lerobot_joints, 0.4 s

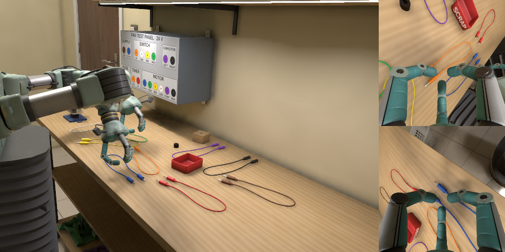R joints 105 3 -112 101 140 -129 34, 459 -85 57, 16 -58 -80, -22 77 -60, 24, tips 0 -20 133, 17 10 132, -17 10 132. L joints 87 45 -83 93 -94 74 -53, 568 136 87, 15 -58 -80, 19 -77 60, 24, tips 0 20 133, 17 -10 133, -17 -10 133. Torso joints 240. Base. Camera 240 -1091 533, 39 86 -31, 92 -40 5
{"right_j1.pos": 105.4, "right_j2.pos": 3.3, "right_j3.pos": -112.0, "right_j4.pos": 101.0, "right_j5.pos": 140.0, "right_j6.pos": -129.0, "right_j7.pos": 33.7, "right_grip.pos": 17, "right_thumb_x.pos": 0.0, "right_thumb_y.pos": -19.9, "right_thumb_z.pos": 132.5, "right_index_x.pos": 17.5, "right_index_y.pos": 9.5, "right_index_z.pos": 132.4, "right_middle_x.pos": -17.5, "right_middle_y.pos": 9.5, "right_middle_z.pos": 132.4, "left_j1.pos": 87.2, "left_j2.pos": 45.3, "left_j3.pos": -83.0, "left_j4.pos": 92.8, "left_j5.pos": -93.7, "left_j6.pos": 73.9, "left_j7.pos": -53.1, "left_grip.pos": 17, "left_thumb_x.pos": 0.0, "left_thumb_y.pos": 20.1, "left_thumb_z.pos": 132.8, "left_index_x.pos": 17.4, "left_index_y.pos": -9.9, "left_index_z.pos": 132.7, "left_middle_x.pos": -17.4, "left_middle_y.pos": -9.9, "left_middle_z.pos": 132.7, "t1.pos": 239.9, "forward.pos": 0.0, "left.pos": 0.0, "turn_left.pos": 0.0}

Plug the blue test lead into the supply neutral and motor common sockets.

{"right_j1.pos": 103.5, "right_j2.pos": 4.2, "right_j3.pos": -112.6, "right_j4.pos": 101.7, "right_j5.pos": 137.7, "right_j6.pos": -128.5, "right_j7.pos": 33.9, "right_grip.pos": 17, "right_thumb_x.pos": 0.0, "right_thumb_y.pos": -20.0, "right_thumb_z.pos": 132.0, "right_index_x.pos": 17.5, "right_index_y.pos": 9.7, "right_index_z.pos": 132.2, "right_middle_x.pos": -17.5, "right_middle_y.pos": 9.7, "right_middle_z.pos": 132.2, "left_j1.pos": 87.2, "left_j2.pos": 45.3, "left_j3.pos": -83.0, "left_j4.pos": 92.9, "left_j5.pos": -93.7, "left_j6.pos": 73.9, "left_j7.pos": -52.9, "left_grip.pos": 17, "left_thumb_x.pos": 0.0, "left_thumb_y.pos": 20.7, "left_thumb_z.pos": 132.2, "left_index_x.pos": 17.8, "left_index_y.pos": -10.0, "left_index_z.pos": 132.9, "left_middle_x.pos": -17.7, "left_middle_y.pos": -10.0, "left_middle_z.pos": 132.9, "t1.pos": 239.8, "forward.pos": 0.0, "left.pos": 0.1, "turn_left.pos": 0.0}
